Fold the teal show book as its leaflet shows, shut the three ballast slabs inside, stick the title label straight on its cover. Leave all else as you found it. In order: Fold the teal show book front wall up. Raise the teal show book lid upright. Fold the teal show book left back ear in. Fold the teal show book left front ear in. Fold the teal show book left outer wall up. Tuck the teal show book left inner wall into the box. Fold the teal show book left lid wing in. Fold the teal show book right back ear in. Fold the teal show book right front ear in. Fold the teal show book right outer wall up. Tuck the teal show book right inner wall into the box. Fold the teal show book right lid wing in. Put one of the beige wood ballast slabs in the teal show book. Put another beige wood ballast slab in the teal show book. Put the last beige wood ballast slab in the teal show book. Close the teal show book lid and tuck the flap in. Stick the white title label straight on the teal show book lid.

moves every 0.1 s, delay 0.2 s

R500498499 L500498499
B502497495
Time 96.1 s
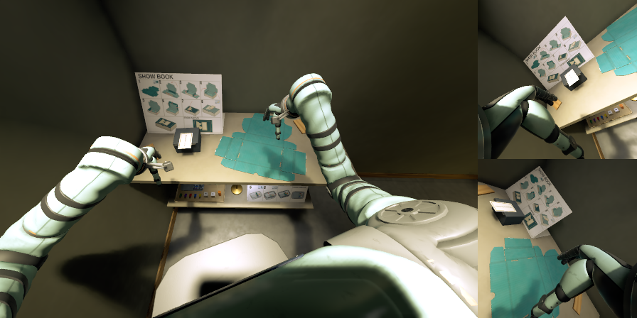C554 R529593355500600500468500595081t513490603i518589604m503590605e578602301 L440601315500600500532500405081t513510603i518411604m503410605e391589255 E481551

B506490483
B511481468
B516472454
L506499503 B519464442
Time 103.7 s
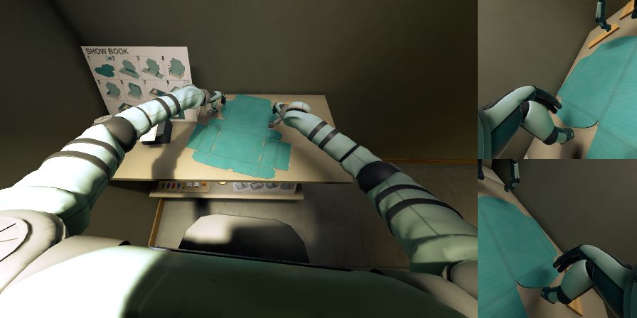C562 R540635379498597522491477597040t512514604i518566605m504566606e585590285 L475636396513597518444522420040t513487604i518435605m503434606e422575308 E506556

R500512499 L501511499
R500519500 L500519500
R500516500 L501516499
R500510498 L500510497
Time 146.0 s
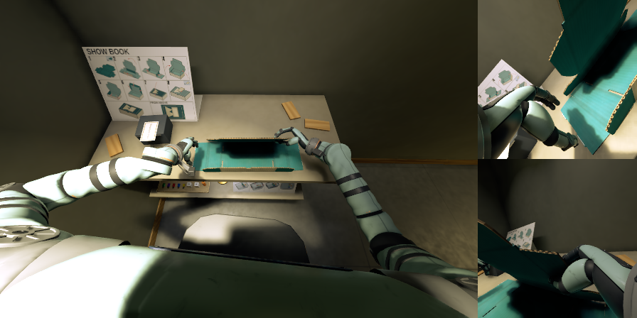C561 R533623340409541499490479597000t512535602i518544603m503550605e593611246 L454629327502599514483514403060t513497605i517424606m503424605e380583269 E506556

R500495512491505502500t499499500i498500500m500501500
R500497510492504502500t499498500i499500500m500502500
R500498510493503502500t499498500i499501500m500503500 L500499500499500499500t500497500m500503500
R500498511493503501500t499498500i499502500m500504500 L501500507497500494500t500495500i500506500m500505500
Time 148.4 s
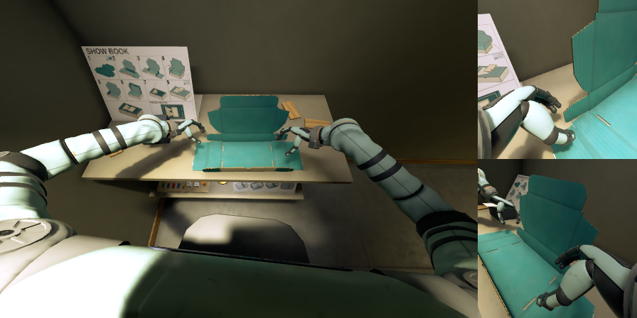C562 R537623332454588485467499594061t512503604i517576605m503576605e611593257 L457633351556582490482499402045t513489604i517432606m503432605e382572281 E506556

R470506499506494485500
R469506499506494485500
R470507499507494485500
R471511499507494485500
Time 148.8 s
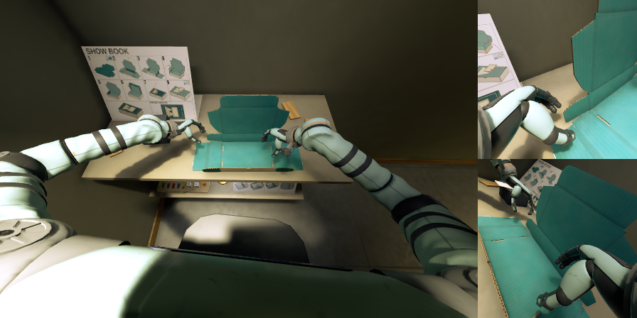C561 R524626332477597491458498591061t512503604i517576605m503576605e602595267 L457633351556582490482500402045t513489604i517432606m503432605e382572281 E506556

R474517499506495487500
R483523499504497492500
R493527499501499497500
R499525499
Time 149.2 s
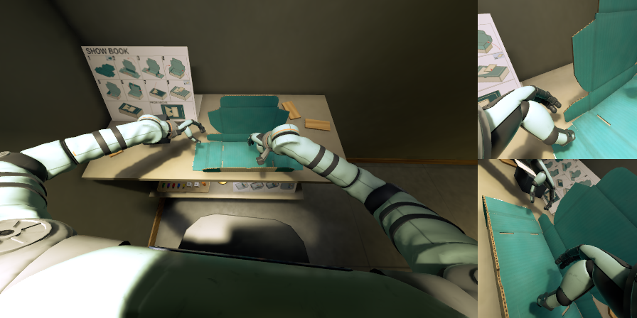C562 R513633333498600499450500587061t512503604i517576605m503576605e590598274 L457633351556582490482499402045t513489604i517432606m503432605e382572281 E506556

R501521498501500500500
R501516498
R500512499
R501509498
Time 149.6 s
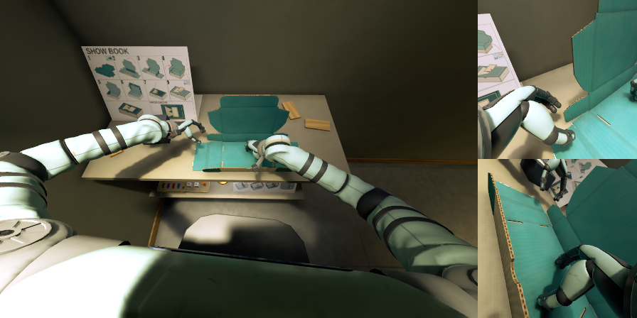C562 R512644333500600500450500586061t512503604i517576605m503576605e586602272 L457633351556582490482500402045t513489604i517432606m503432605e382572281 E506556

Rm501501501
Rt501501501
Ri501499500
Rt502501501
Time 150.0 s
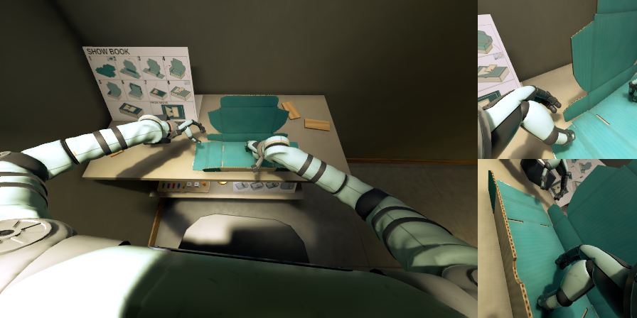C561 R512645334500600501450499587061t512502604i517576605m503575605e586602273 L458633352556582490482500402045t513489604i517432606m503432605e382572282 E506556

Rm502501501
hold
Rt501502500m502502501 L501498500
Rt501502500
hold
Rm501502502
R501509498t501503501
Rm501503502 L504502501
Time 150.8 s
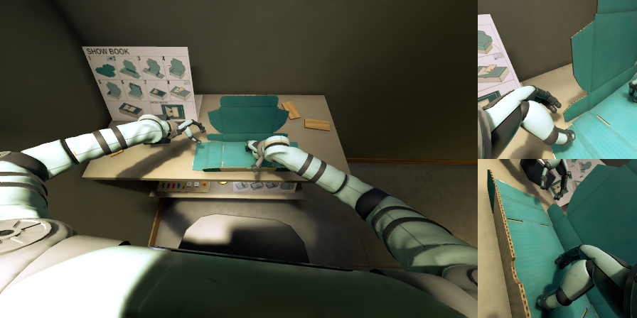C561 R512645334500600501450499587061t513502604i518576605m504575605e586602273 L458633352556582490482500402045t513489604i517432606m503432605e382572282 E506556

L509509502500499500500
L511513503
L512514502
L513513502
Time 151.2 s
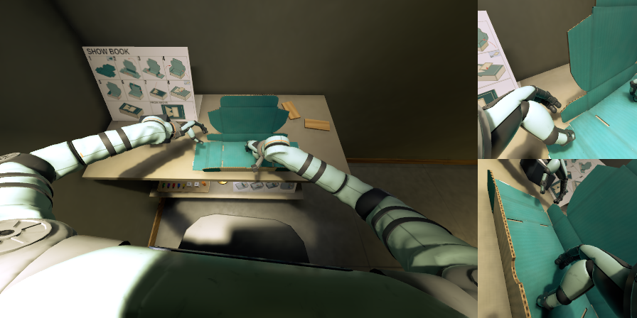C561 R512645334500600501450499587060t513502605i518575605m503575605e586602273 L460636352557582490483500401045t513489604i517432606m503432605e384575283 E506556

Rm501504502 L513513503
Rt501504500 L508510498
L500502488
Rm501505502 L497498480
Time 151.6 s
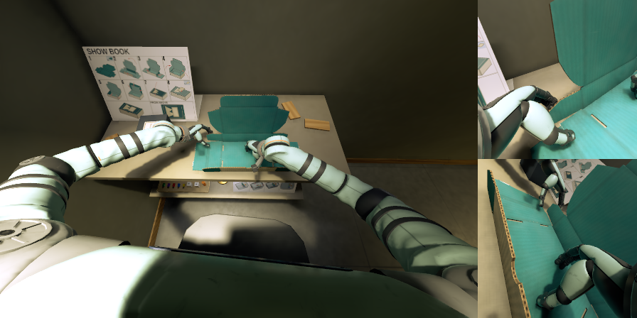C561 R512645334500600501450499587060t513502605i518575605m503575605e586602273 L465642353556582490483499401045t513489604i517432606m503432605e389581285 E506556

L500497478
L504497479
Rm501505501 L509497481i500502500
L513497483i501503499
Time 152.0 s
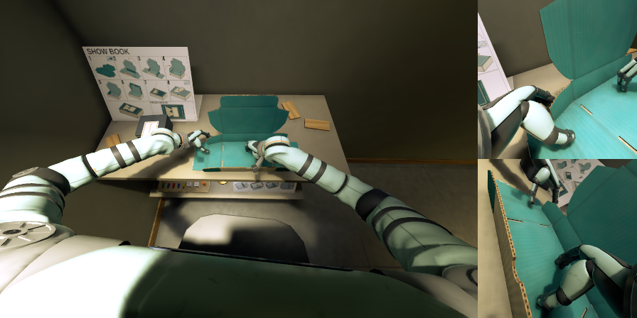C561 R512645334500600501450499587060t513503604i518575605m503575605e586602273 L465642345556582490483500401046t513489604i517430606m503432605e386584279 E506556

L516498486
Rt502504500 L519498489i501503499
L521498491i500502500
L522497495
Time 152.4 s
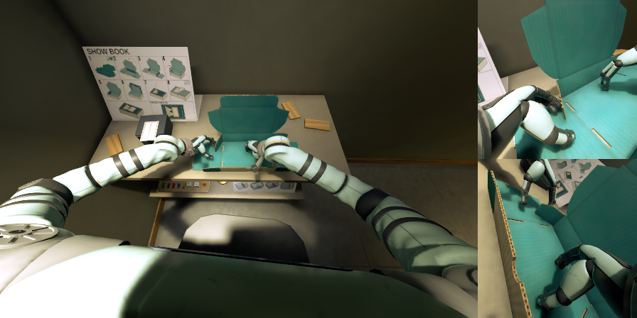C561 R512645334500600501450499587060t513503604i518575605m503575605e586602273 L471641338556582490483500401045t513489605i518432605m503432605e386588274 E506556

L522497499
Rt502504501 L522498502
L521498506
L519499510i500499501
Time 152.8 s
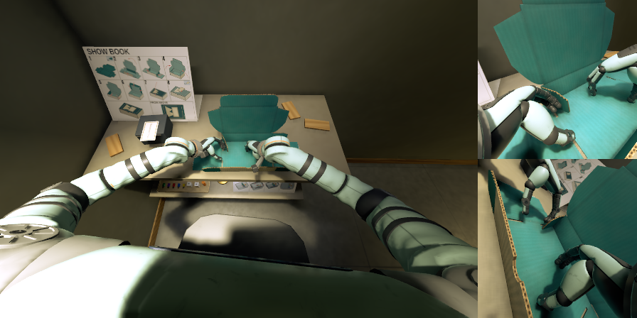C561 R512645334500600501450499587060t513503604i518575605m503576605e586602273 L480641336556582490483500401044t513489605i518434605m503432605e392594274 E506556

L516500514
Rm501505502 L511500512i500499500
L505499506m500499500
hold
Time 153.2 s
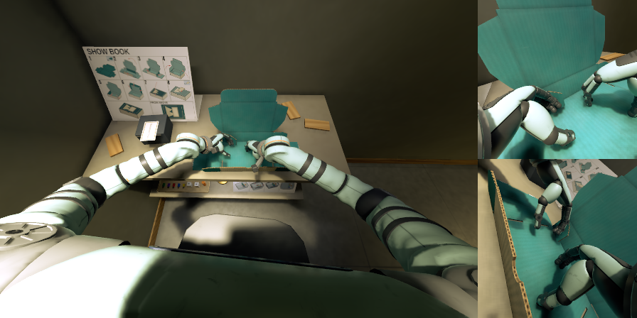C561 R512645334500600501450499587060t513503604i518575605m503576605e586602273 L488641341556582490483500401044t513489605i518433606m503433605e399597279 E506556

hold
hold
hold
Rt501504501 L495499496
L485499488
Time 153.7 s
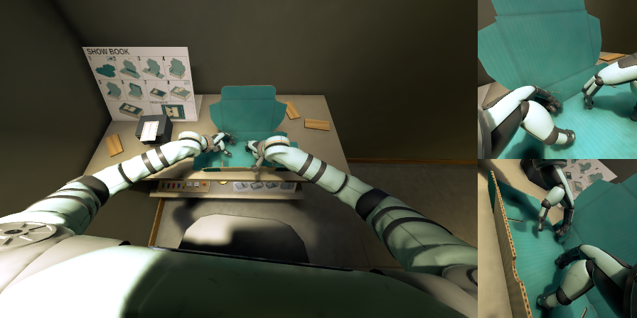C561 R512645334500600501450499587060t513503604i518575605m504575605e586602273 L489641342556582490483500401044t513489605i518432605m503432605e400597280 E506556

Rm501506501 L475500486m500499500
L471500490
Rt501504500 L470498497
L470495504
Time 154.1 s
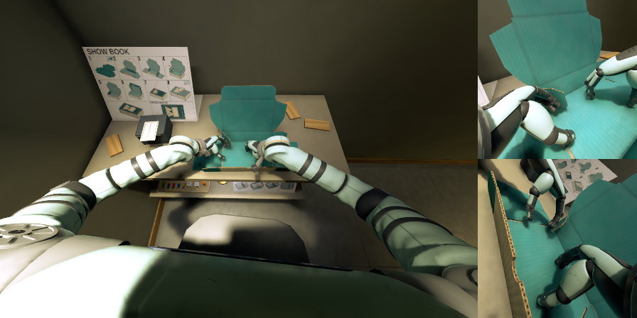C561 R512645334500600501450499587060t513503605i518575605m504576605e586602273 L481641337556582490483500401045t513489605i518432605m503432605e395596276 E506556

L476486505
L486472504
L495469498502503501500
L501478489505508504500
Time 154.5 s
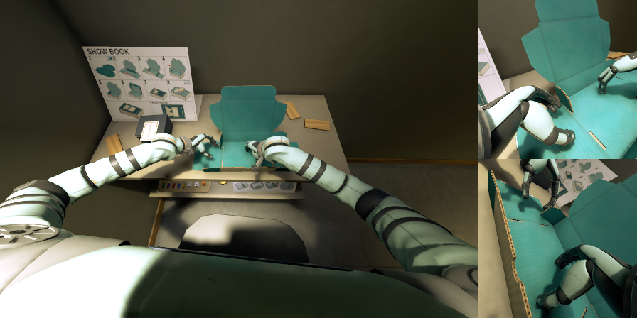C561 R512645334500600501450499587060t513503605i518575605m504576605e586602273 L469636338556582490483500401045t513489605i518432605m503431605e385588273 E506556

L505488484506512506500e492484503
L505495482507514506500
L505497482508515506500
L505498481508515506500
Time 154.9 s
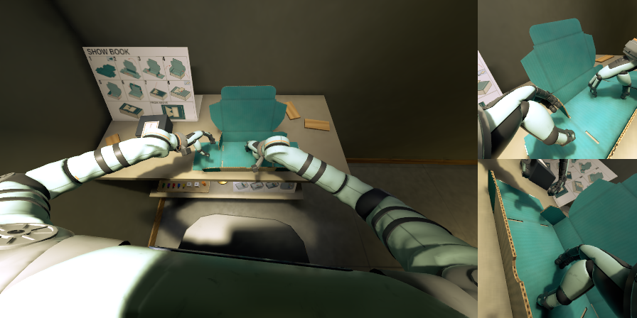C561 R512645334500600501450499587060t513503605i518575605m504576605e586602273 L470628333550586490470506405045t513489605i518432605m503431605e381580274 E506556

L504499486505511505500
L502499494502505502500
hold
hold
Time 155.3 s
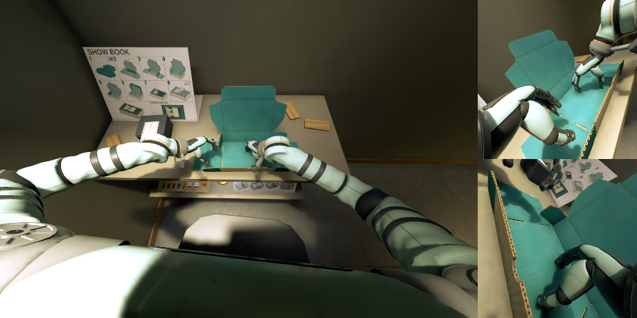C561 R512645334500600501450499587060t513503605i518575605m504576605e586602273 L471628326541591491453512413045t513489605i518432605m503431605e379577275 E506556

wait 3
L500500501
Rm500506501
hold
hold
L502499493503506503500
